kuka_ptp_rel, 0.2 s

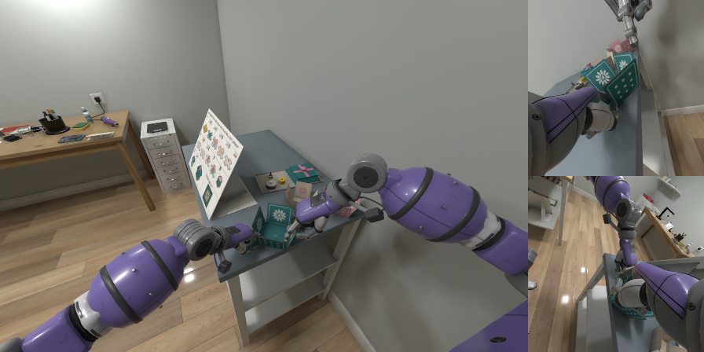R joints 45 62 -21 116 81 -74 -29, 420 -248 116, -4 -10 -99, 46 88 -11, 0, tips 32 78 95, 29 110 121, 5 40 64, -10 37 59. L joints 73 18 -70 86 51 -47 4, 499 -89 4, -1 -11 -99, -55 83 -9, 0, tips 32 -78 94, 29 -107 122, 5 -40 64, -9 -37 59. Torso joints 428. Base. Camera 169 -29 544, 76 -27 -60, -34 -94 0

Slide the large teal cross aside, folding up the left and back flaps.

L: PTP_REL {A1 0.57, A2 -4.02, A3 -0.17, A4 -3.11, A5 -1.47, A6 -0.46, A7 0.99}
